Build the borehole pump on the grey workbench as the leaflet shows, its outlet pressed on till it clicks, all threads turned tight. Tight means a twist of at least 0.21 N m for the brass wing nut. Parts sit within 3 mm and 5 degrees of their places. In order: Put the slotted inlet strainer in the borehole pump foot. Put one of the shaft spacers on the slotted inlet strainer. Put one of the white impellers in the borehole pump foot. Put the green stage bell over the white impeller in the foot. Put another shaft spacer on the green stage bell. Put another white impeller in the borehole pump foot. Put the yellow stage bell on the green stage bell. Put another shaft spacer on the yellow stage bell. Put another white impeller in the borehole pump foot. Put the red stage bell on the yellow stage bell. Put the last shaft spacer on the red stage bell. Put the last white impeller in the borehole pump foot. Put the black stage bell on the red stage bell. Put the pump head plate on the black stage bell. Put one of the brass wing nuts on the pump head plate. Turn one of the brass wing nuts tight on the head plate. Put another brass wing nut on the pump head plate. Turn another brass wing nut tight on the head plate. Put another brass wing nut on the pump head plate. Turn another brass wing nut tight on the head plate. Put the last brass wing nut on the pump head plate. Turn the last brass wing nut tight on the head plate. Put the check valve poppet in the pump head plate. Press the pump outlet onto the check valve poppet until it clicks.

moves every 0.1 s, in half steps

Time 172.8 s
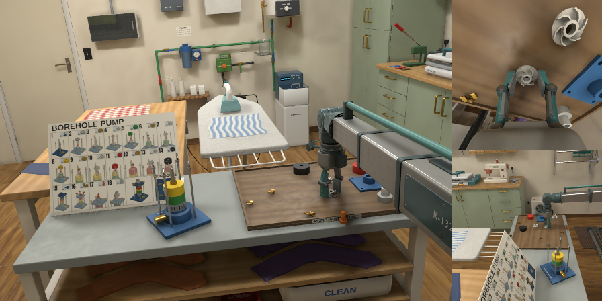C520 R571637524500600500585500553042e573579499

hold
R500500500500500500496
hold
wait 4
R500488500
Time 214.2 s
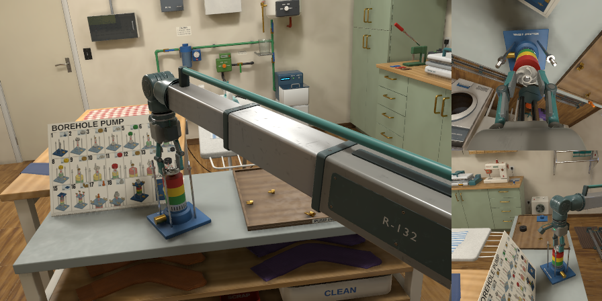C520 R454600502500600500585500553041e469545482

hold
hold
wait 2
R500500500500500500510
hold
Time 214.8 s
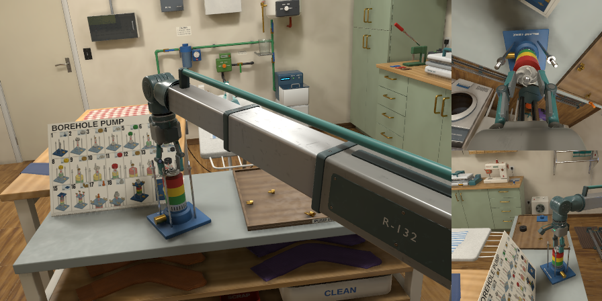C520 R454600502500600500585500553041e469546482

hold
hold
hold
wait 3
R500488500500500500520
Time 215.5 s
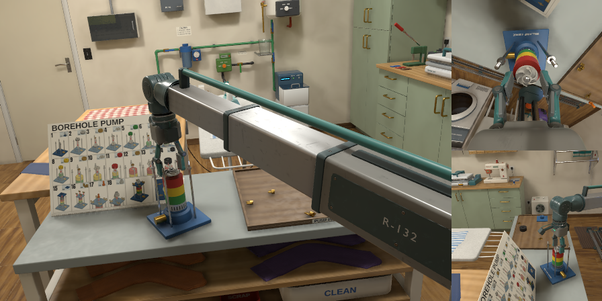C520 R454600502500600500585500553051e469546482

R502472500
R509444506
R521426515
R550430535
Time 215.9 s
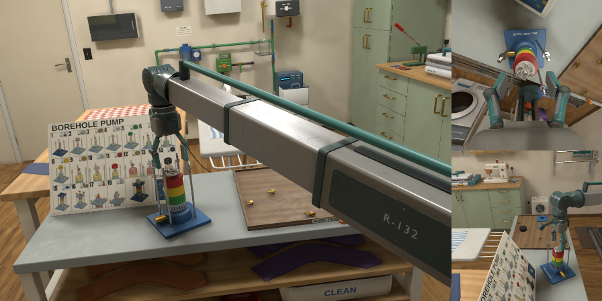C520 R456593503500600500585500553071e470540483

R579450553
R600478568
R611498575
R613514575
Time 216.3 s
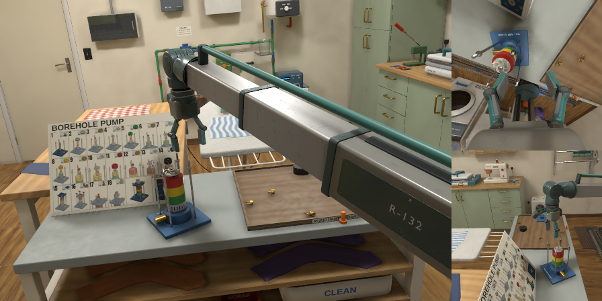C520 R470587513500600500585500553071e483534492

R611526573
R609536572500500500500
R609542572
R609546572
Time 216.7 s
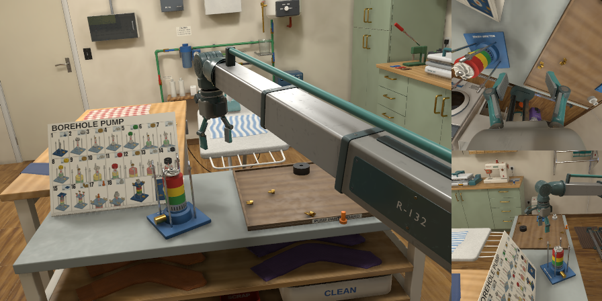C520 R489592525500600500585500553071e499539503

R607548572
R607548572
R606548571
R607550572
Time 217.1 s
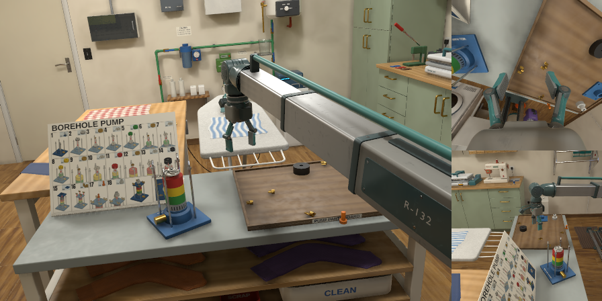C520 R507600537500600500585500553071e515546514

R607550572
R607548572
R607548572
R607548572
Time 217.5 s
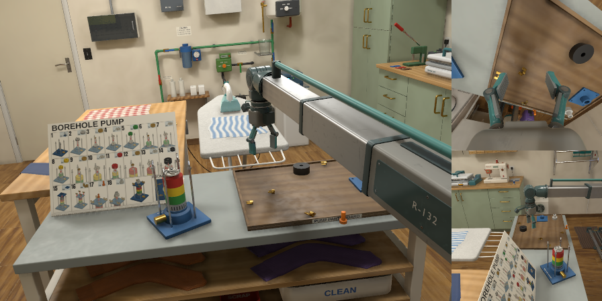C520 R525608549500600500585500553071e531553525

R606548571
R606548571
R606548571
R600546568
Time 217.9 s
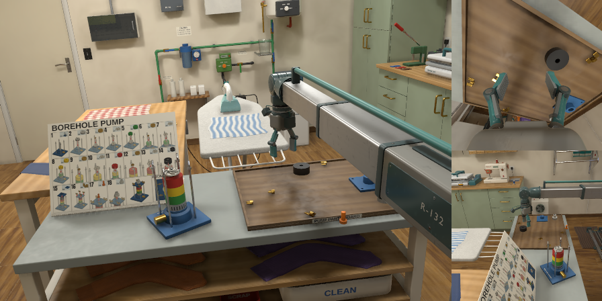C520 R540615559500600500585500553071e547561536

R592540560
R570532547
R548522533
hold
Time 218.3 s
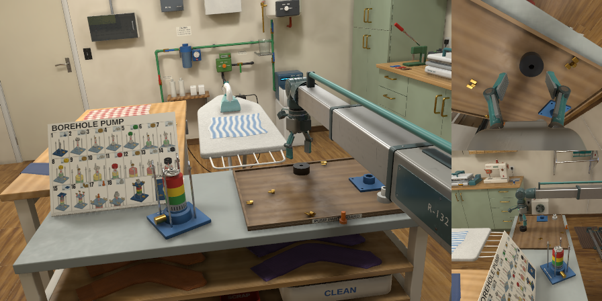C520 R555622569500600500585500553071e558566544

R511504506
hold
hold
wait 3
R500508500
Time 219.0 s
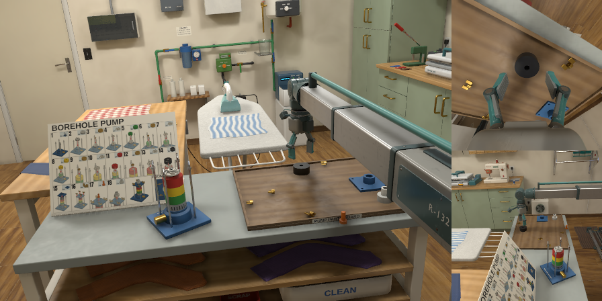C520 R557623570500600500585500553071e559566545

R500516500
R500530500
R502540500
R502546500
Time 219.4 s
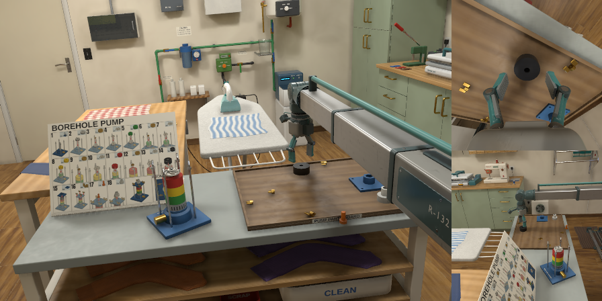C520 R557627570500600500585500553071e559570545

R502544500
R500538500
R500528500
R500518500
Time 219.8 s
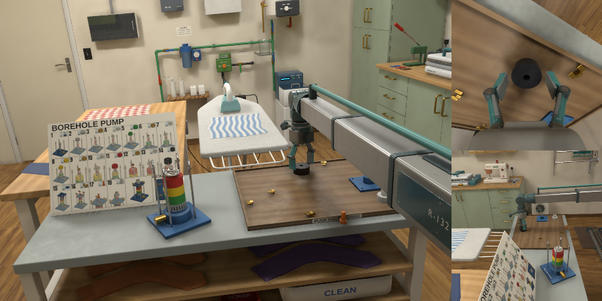C520 R557633570500600500585500553071e560576545

hold
hold
hold
R500500500500500500482
hold
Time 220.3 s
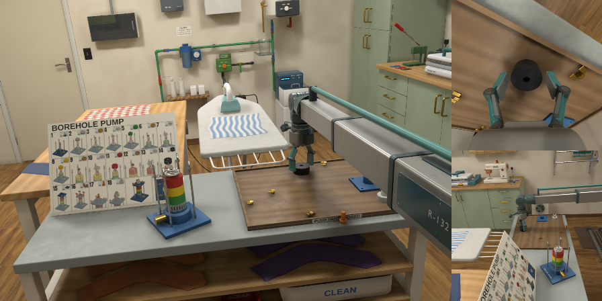C520 R557634570500600500585500553071e560577545

hold
hold
hold
hold
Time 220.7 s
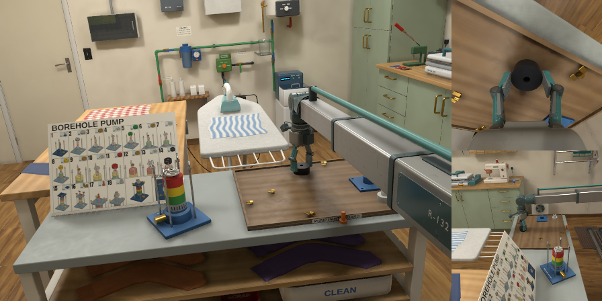C520 R557634570500600500585500553057e560577545

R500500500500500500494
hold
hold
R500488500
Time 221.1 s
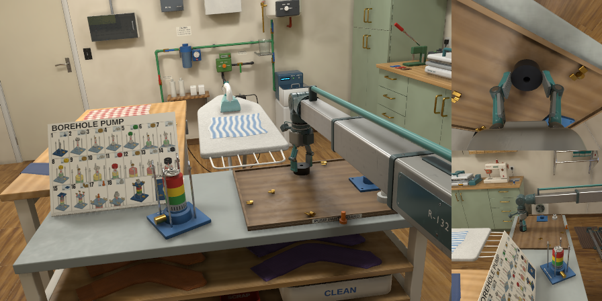C520 R557634570500600500585500553057e560577545

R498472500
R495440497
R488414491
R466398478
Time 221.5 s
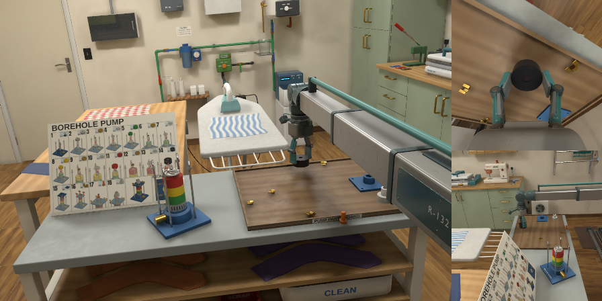C520 R556624569500600500585500553057e559570545

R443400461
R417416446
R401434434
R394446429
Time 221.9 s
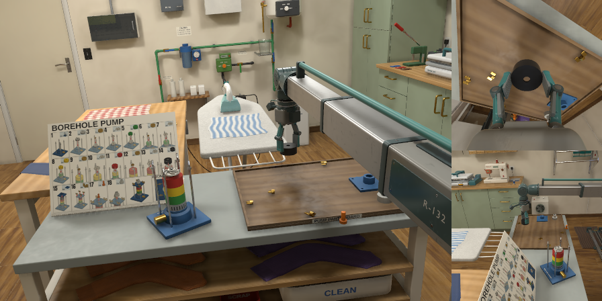C520 R542611561500600500585500553057e549556537

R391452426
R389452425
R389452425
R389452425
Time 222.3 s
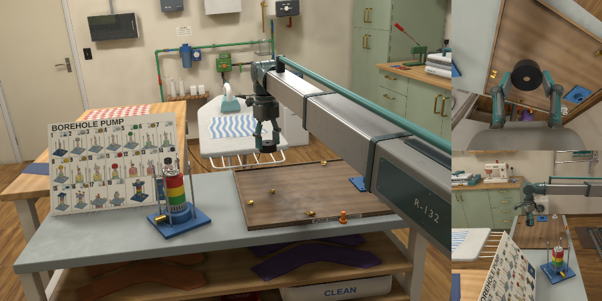C520 R524603548500600500585500553057e532549526

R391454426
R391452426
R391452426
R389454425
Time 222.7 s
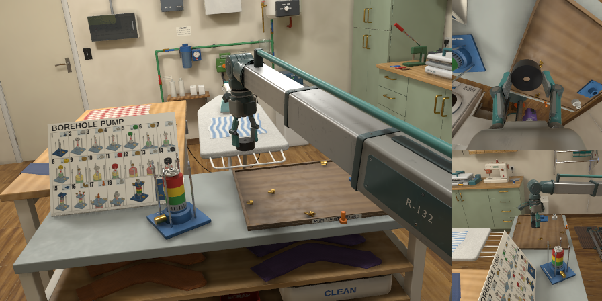C520 R506595536500600500585500553057e516542514

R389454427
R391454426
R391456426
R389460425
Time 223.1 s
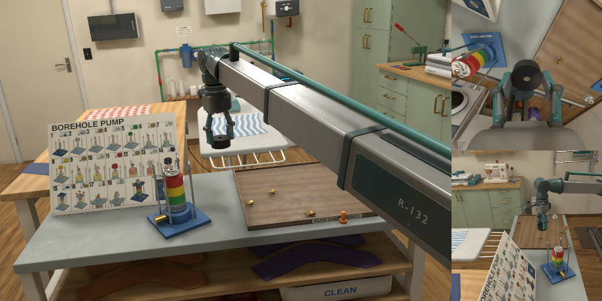C520 R487587524500600500585500553057e500536503

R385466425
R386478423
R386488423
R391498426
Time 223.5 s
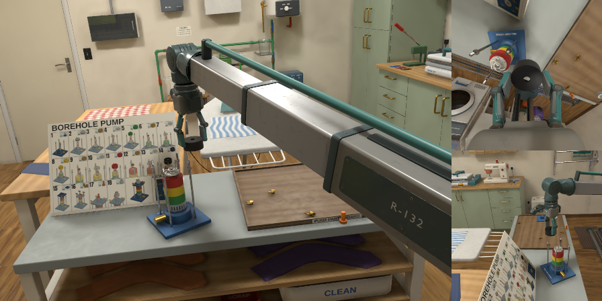C520 R468584511500600500585500553057e483532492

R400502432
R423506447
R446504464
R471504482
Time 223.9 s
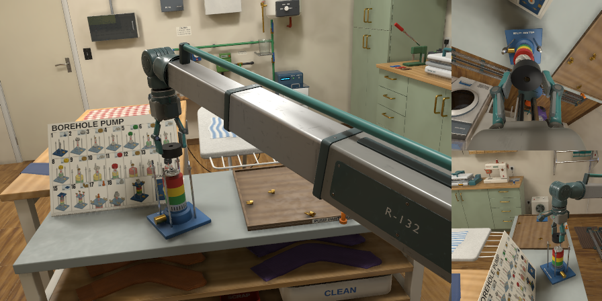C520 R456584503500600500585500553057e470532483

hold
hold
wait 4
R500508500
R500522500
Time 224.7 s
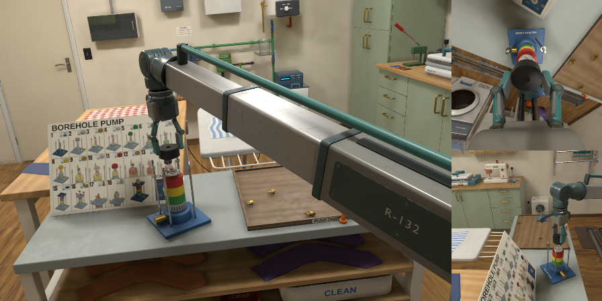C520 R455585502500600500585500553057e469532482

R500542500
R500558500
R500562500
R500558500
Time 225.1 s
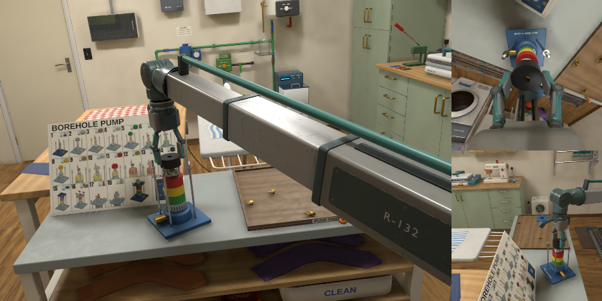C520 R455593502500600500585500553057e469540482

R500544500
R500530500
R500516500
hold
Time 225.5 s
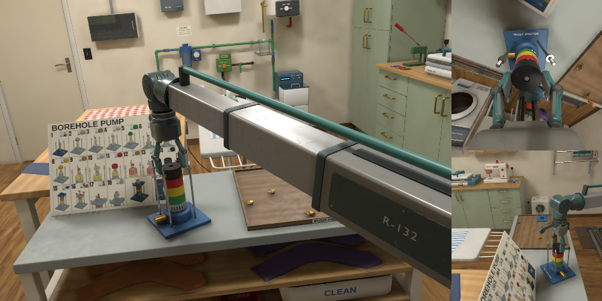C520 R455599502500600500585500553057e469545482

hold
hold
R500500500500500500510
hold
hold
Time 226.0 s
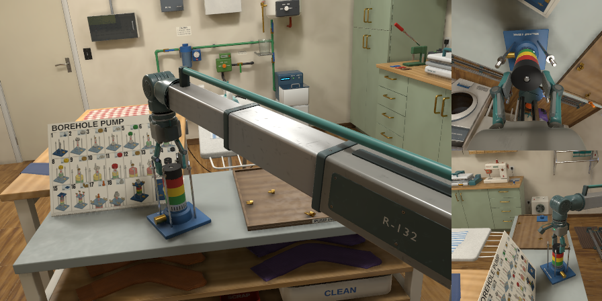C520 R455599502500600500585500553059e469545482

hold
hold
hold
R500486500
R504472501
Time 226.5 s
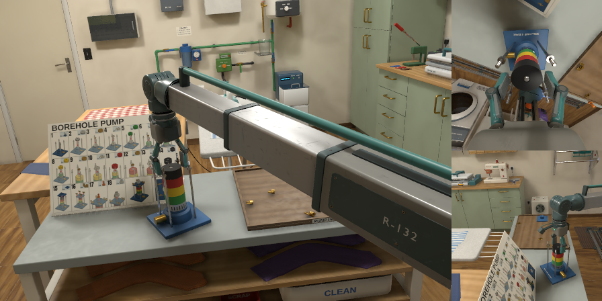C520 R455599502500600500585500553067e469545482

R516444503
R533428507500502500500
R568434516500506500500
R601456523500510500500
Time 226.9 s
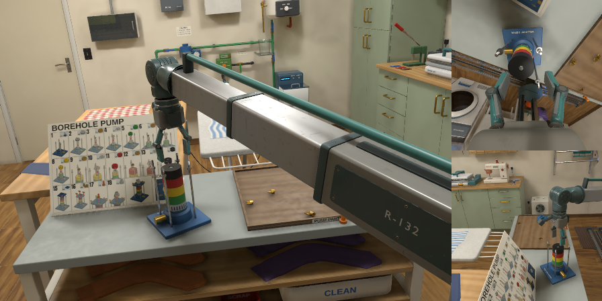C520 R459589503500600500585500552067e473536483

R626484531500512500500
R634500532500512500500
R637512531500512500500
R637520531500512500500
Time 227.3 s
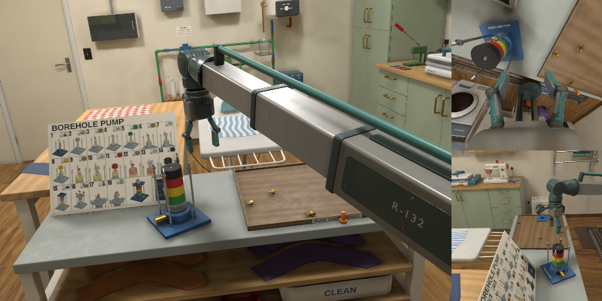C520 R481587508500600500589500546067e493535487

R636526533500512500500
R634530532500512500500
R634532532500512498500
R635532530500512498500
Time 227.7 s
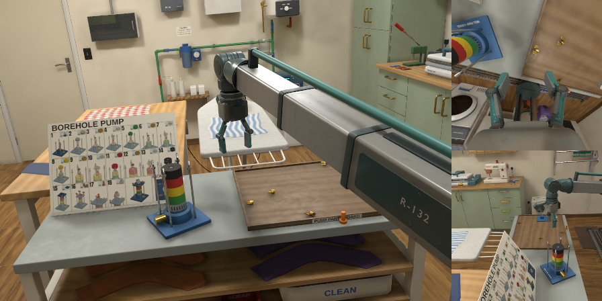C520 R503592513499600500592501540067e513539491

R635532530500512498500
R634532532500512500500
R634532532500512500500
R634532532500512500500
